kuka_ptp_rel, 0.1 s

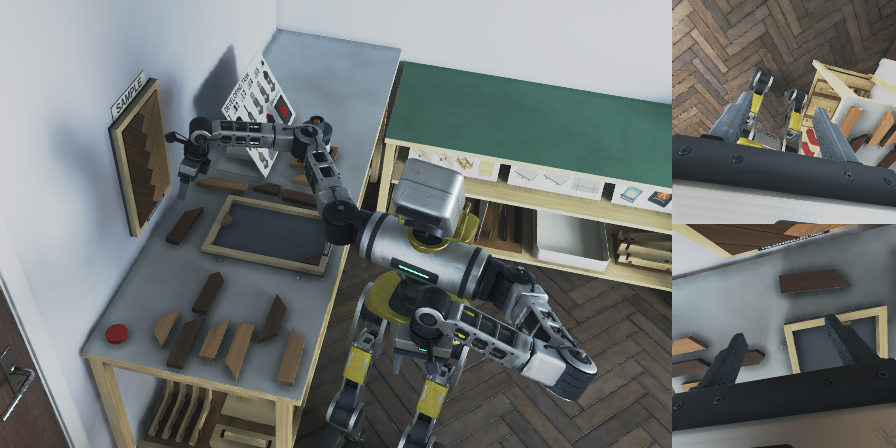R joints 82 139 -78 83 -90 83 -160, 6 -730 252, 7 -25 -97, -96 -27 0, 89. L joints 109 34 -77 113 -66 105 -81, 340 101 343, 0 0 -100, 26 -97 0, 69. Torso joints 429. Base. Camera 1162 238 1506, -67 -29 -68, -45 89 6

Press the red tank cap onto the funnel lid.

R: PTP_REL {A1 -0.20, A2 -1.93, A3 -1.38, A4 1.33, A5 -0.62, A6 -1.49, A7 3.32}
SET_base({forward 0.3, left 0.0, turn_left 0.00})
